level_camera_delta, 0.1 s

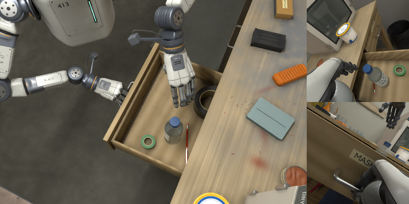R -127 962 437, 55 83 -8, 76 -54 -36, 0, tips 14 39 123, 21 46 124, 5 46 123, -12 44 120, -27 53 108. L 40 726 355, 1 100 0, -26 0 96, 96, tips 15 12 123, 22 -104 125, 5 -106 125, -13 -107 122, -28 -103 103. Camera 985, -3 92 39, 100 3 0

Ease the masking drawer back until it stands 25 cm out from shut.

R525495486499500499500t505531486i499485492m500497499r500499500l500501500 L508492515501500500500t500500501i500498500m500500500r500500500l499499500
